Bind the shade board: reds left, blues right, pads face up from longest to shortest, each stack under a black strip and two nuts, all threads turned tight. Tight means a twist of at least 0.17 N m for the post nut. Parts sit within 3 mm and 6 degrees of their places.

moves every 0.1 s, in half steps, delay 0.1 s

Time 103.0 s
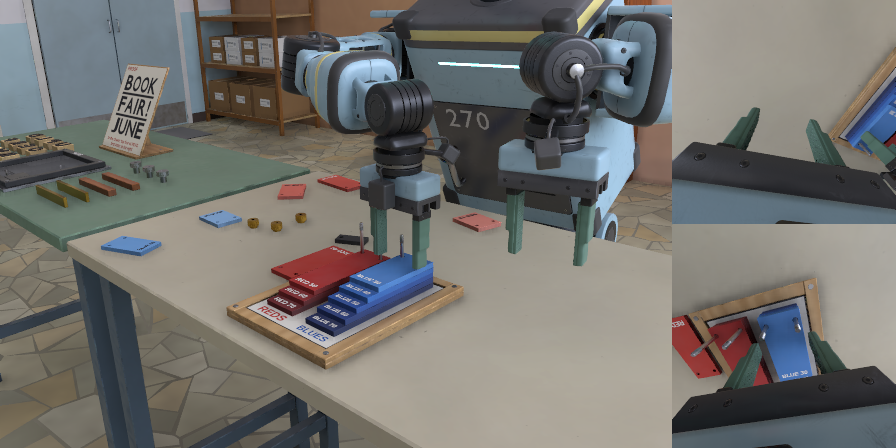C519 R516588473500600500560500420066e484527545 L559577431500600500418500557066e634528444

R420474542500582500500e443476548 L477500523500502500500
R413482546500590500500e441476556 L454500543500504500500
R412488549500592500500e444482559 L435500561500506500500
R412492549500592500500e450484558 L424500570502508499500
R412492549500592500503e453486560 L419500573502508499500
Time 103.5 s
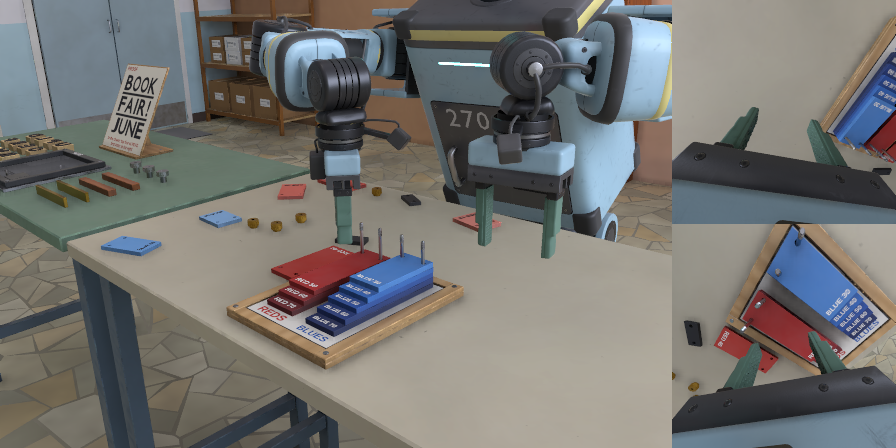C519 R492582487500600500477500403066e469522560 L545576443500600500421500561069e621527443

R411494547500592500500 L419500573500506500500
R411496547501594502500 L421500572500506500500e416494515
R412498549501592502500 L421502572501508502500e417494520
R412498549498592501500 L419502573501508502500e416496525
R412500549498592501500 L419504573500506500500e413498532
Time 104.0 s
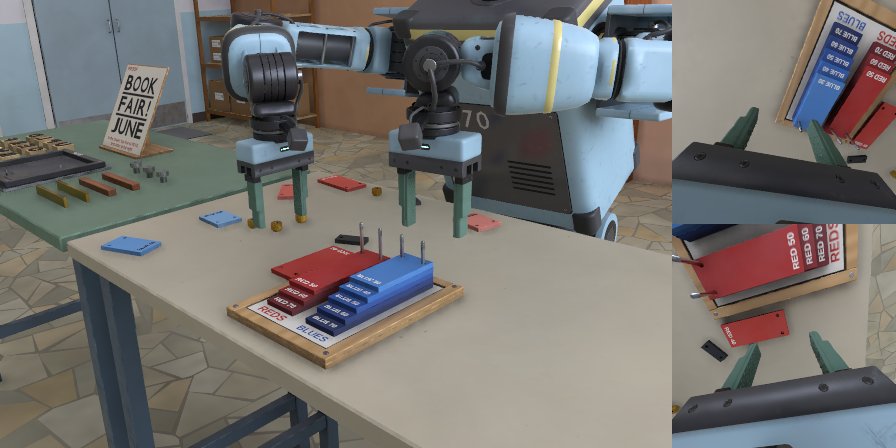C519 R470581499500600500414500448069e459520576 L525577461500600500425500566069e597526448

R411498547501594502500 L419504573498506501500e409498540
R412500549501594502500 L421510572500508500500e416502544
R414502548501592502500 L420514571500506500500
R411502547498592501500 L421520572501506502500
R412506549498592501500 L422526571501508502500
